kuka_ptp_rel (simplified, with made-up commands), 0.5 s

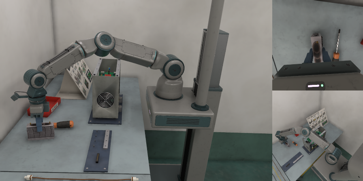R joints -7 68 41 58 -41 68 34, 672 289 60, 0 0 -100, 18 -98 0, 29. Torso joints 503. Base. Camera 320 1250 639, -6 -92 -38, -100 4 6

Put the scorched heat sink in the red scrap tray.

PTP_REL {A1 0.59, A2 -2.12, A3 0.56, A4 -0.04, A5 0.97, A6 2.07, A7 -1.77}
GRIP(20.9)
